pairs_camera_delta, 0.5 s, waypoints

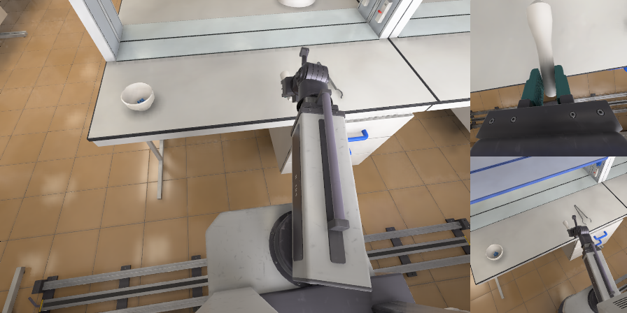R 197 -233 748, -6 -10 99, 100 -9 5, 21. Camera 671, 0 -48 -88

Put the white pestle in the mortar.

position x=-196 y=-40 z=-14 rotation rx=+14.0 ry=-13.9 rz=-16.9 grip=-21
